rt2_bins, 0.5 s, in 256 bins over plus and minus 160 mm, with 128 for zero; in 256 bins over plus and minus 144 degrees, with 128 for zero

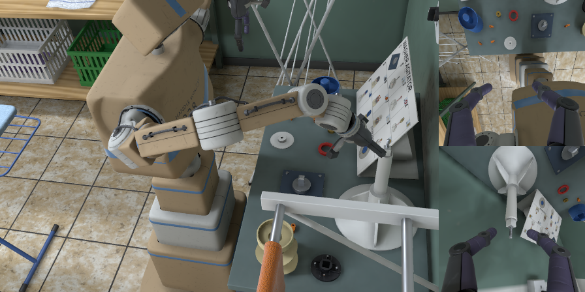R 599 -116 361, 41 40 -82, -71 71 0, 53, tips 0 -35 146, 0 34 146. L 210 205 448, 0 0 -100, 0 -100 0, 71, tips 0 44 146, 0 -43 147. Base. Camera 542 -1032 1325, -25 65 -72, 97 23 -13

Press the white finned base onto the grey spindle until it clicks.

0 143 141 98 128 128 128 147 128 128 128 128 128 128 128 128 128 128 128 128 111 128 128 128 128 128 128 128 128 128
